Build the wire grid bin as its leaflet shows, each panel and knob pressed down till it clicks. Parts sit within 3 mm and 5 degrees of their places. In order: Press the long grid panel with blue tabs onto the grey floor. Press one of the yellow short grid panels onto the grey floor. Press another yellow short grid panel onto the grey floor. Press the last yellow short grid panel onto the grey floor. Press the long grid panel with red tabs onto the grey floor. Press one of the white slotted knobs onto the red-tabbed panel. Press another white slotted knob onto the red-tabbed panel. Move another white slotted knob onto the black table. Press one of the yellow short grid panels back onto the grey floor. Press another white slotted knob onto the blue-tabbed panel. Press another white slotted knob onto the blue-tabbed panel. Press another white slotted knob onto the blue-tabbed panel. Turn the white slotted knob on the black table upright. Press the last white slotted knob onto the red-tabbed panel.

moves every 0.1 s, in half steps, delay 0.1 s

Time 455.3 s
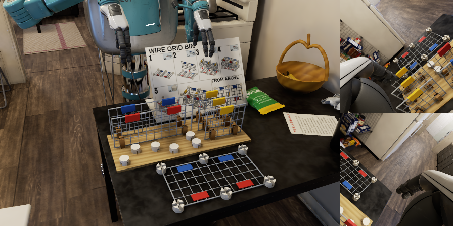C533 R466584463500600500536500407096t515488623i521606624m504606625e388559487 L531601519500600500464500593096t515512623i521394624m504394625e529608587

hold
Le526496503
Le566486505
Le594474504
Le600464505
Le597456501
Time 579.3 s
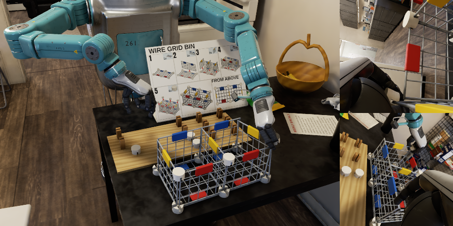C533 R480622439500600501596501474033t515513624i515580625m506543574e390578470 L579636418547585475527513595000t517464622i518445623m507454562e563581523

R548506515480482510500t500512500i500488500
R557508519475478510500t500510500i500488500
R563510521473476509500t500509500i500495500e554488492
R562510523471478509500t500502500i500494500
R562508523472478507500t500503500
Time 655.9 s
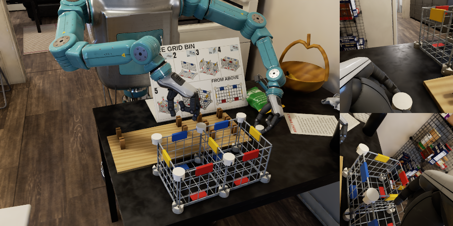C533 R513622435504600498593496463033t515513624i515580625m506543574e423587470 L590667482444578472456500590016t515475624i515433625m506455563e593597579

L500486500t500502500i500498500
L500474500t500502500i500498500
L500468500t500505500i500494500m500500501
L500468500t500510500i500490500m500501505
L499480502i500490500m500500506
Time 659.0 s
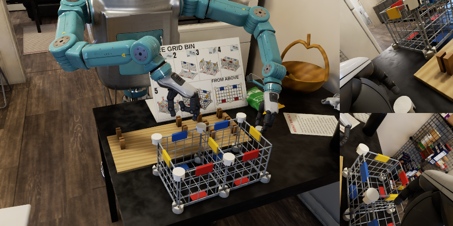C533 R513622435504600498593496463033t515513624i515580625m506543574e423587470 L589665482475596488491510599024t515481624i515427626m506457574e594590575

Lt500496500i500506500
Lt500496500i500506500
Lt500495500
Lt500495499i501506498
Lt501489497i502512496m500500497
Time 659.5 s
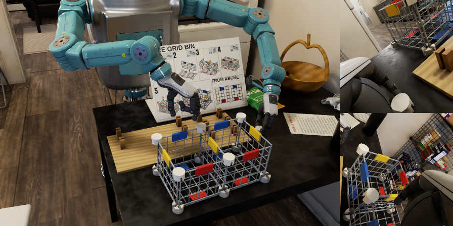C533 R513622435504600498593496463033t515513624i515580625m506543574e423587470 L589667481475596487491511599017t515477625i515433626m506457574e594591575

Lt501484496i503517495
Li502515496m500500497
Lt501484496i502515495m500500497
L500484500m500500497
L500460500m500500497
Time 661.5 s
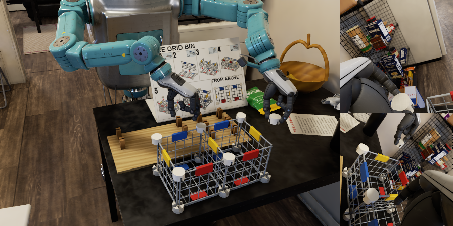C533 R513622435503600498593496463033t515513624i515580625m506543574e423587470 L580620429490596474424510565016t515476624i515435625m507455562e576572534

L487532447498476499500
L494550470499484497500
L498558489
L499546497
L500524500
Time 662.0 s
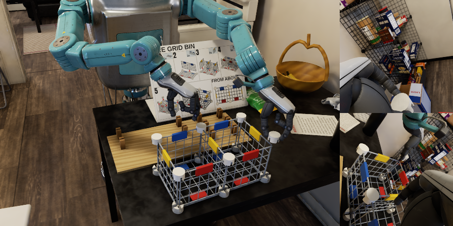C533 R513622435503600498593496463033t515513624i515580625m506543574e423587470 L578629419495596473415510552016t516476624i515435625m507455562e555578519

hold
hold
hold
L503506499
L503510497501500503500
L501512496
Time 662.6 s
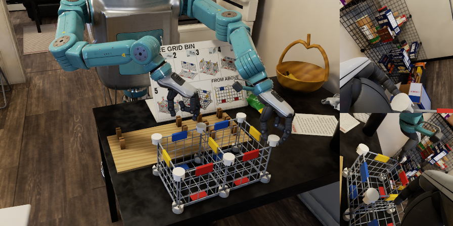C533 R513622435504600498593496463033t515513624i515580625m506543574e423587470 L578631419495596473415511552016t516476624i515435625m507455562e554580518

L501510498
L500512500
L502512501
L500512500
L500510500
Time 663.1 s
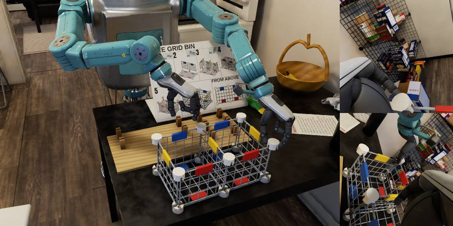C533 R513622435504600498593496463033t515513624i515580625m506543574e423587470 L579634419494596473415509552016t516476624i515435625m507455562e551582517

L500506500
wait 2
Lt501479494i503519494
L500506500t501475492i504523492
L502508501501498498500
L502510501
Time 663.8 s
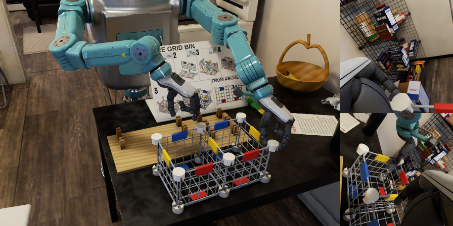C533 R513622435504600498593496463033t515513624i515580625m506543574e423587470 L579635419494596473415510552016t515476624i515435625m507455562e551582517

L502514501i504524492
L502518501500500500500
L502522501
L502528501i504524491
L502530501
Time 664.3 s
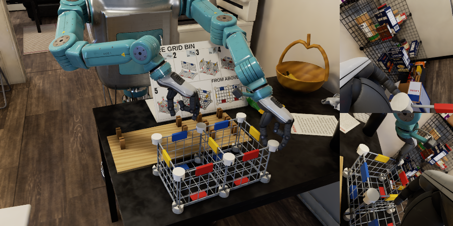C533 R513622436504600498593496463033t515513624i515580625m506543574e423587470 L579636419495596472415511551015t515475624i515435625m507455562e550583517

L502534501
L500536500
L501504496500500500500
L501504498502500501500
hold
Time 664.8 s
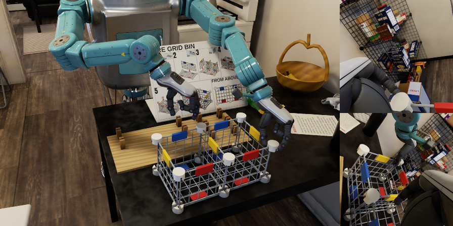C533 R513622436504600498593496463033t515513624i515580625m506543574e423587470 L579636419495596472415511551016t515476624i516436625m507455562e550583517

hold
hold
hold
R489490502t500497500i500503500 L499506502t501481496i502518494
R472478507t500496500i500504500 L499504502503500499500t500494499i500506499
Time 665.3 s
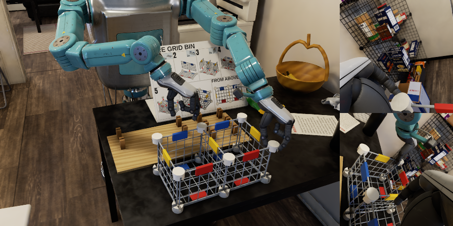C533 R513622435504600498593496463033t515513624i515580625m506543574e423587470 L579636418495596472415510551016t515476624i516436625m507455562e550583517

R451470512 Lt500501500i500499500
R436468517 L499498502t500501500
R429468519 L501478503t500502500i501499500
R432468518 L503452503t500503500i501499500
R448470513 L512430519t500506500i500494500m500501502
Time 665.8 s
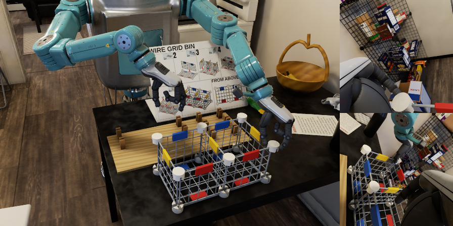C533 R500615439504600497593495463039t515510624i515584625m506543574e409586468 L579634419495596473415510551019t515478624i516433626m507455562e551582517

R467476509 L525422543t500510500i499488500m500501506
R485486505 L537424562t500512500i499485500m500500507
L541432570t500508500m500500506e589454571
L532444558m500500506
L523458542
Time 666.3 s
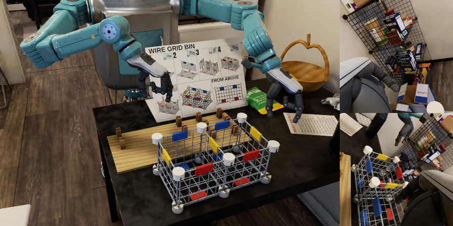C533 R492609441504600498593496463039t515510624i515584625m506543574e402585468 L585616430496596473415511551038t515490624i515418626m507456569e571571530

L511476521m500501503
hold
hold
hold
hold
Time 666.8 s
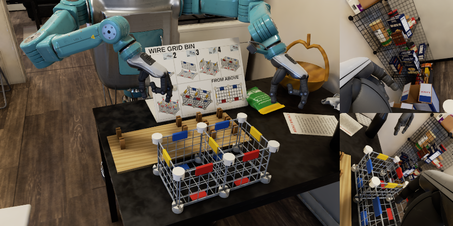C533 R492610441504600498593496463039t515510624i515584625m506543574e402585468 L588610436495596473415510551039t515491624i515416626m507457574e577568535

hold
hold
hold
hold
hold
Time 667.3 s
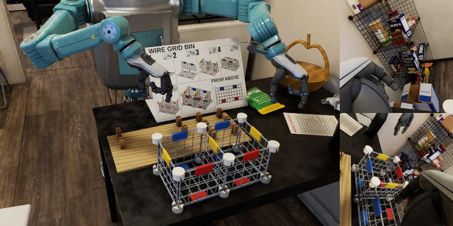C533 R492609441504600498593496463039t515510624i515584625m506543574e402585468 L588610436495596473415510551039t515491624i515416626m507457574e576568535

hold
hold
hold
hold
hold
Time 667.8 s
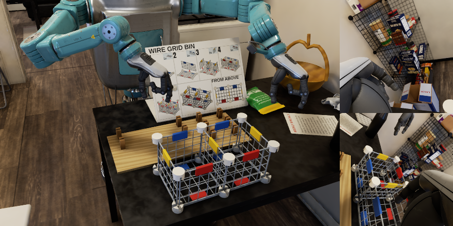C533 R492609441504600498593496463039t515510624i515584625m506543574e402585468 L588610436495596473415510551039t515491624i515416626m507457574e576568535

done
